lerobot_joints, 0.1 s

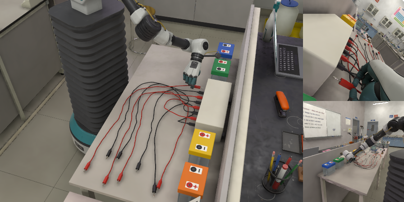R joints -23 57 74 36 -103 151, 67 -680 41, -24 -11 -97, -91 -31 26, 0, tips 17 36 106, 19 54 107, 7 45 63, -10 43 56, -22 42 50. Torso joints 412. Base. Camera -950 -1302 1019, 55 49 -67, 67 -75 0
{"j1.pos": -23.0, "j2.pos": 57.0, "j3.pos": 74.3, "j4.pos": 35.5, "j5.pos": -103.3, "j6.pos": 150.9, "grip.pos": 0, "thumb_x.pos": 17.3, "thumb_y.pos": 36.2, "thumb_z.pos": 105.7, "index_x.pos": 19.1, "index_y.pos": 53.8, "index_z.pos": 107.1, "middle_x.pos": 6.6, "middle_y.pos": 44.9, "middle_z.pos": 62.6, "ring_x.pos": -10.1, "ring_y.pos": 43.3, "ring_z.pos": 55.8, "little_x.pos": -21.9, "little_y.pos": 41.7, "little_z.pos": 50.4, "t1.pos": 412.1, "forward.pos": 0.0, "left.pos": 0.0, "turn_left.pos": 0.0}

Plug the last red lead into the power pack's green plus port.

{"j1.pos": -23.0, "j2.pos": 57.2, "j3.pos": 74.3, "j4.pos": 35.7, "j5.pos": -103.3, "j6.pos": 150.9, "grip.pos": 1, "thumb_x.pos": 17.8, "thumb_y.pos": 40.2, "thumb_z.pos": 103.6, "index_x.pos": 19.5, "index_y.pos": 50.1, "index_z.pos": 105.1, "middle_x.pos": 6.6, "middle_y.pos": 45.0, "middle_z.pos": 62.6, "ring_x.pos": -10.2, "ring_y.pos": 43.6, "ring_z.pos": 55.6, "little_x.pos": -21.3, "little_y.pos": 41.2, "little_z.pos": 50.8, "t1.pos": 412.1, "forward.pos": 0.0, "left.pos": 0.0, "turn_left.pos": 0.0}
